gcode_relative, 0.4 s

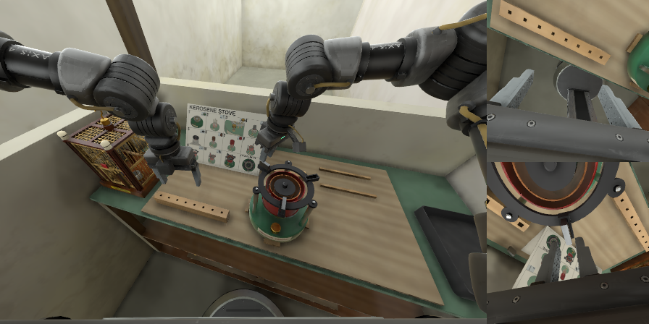R 525 -77 285, 15 14 -98, -69 73 0, 23. L 440 189 260, 0 0 -100, -8 -100 0, 97. Base. Head 0 45. Camera 132 0 651, 70 0 -71, 0 -100 0

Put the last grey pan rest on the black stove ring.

T1 G91 G1 X0.3 Y1.1 Z0.9
T2 G91 G1 X-0.3 Y0.5 Z0.1
M100 (base) 0.0 0.0 6.3
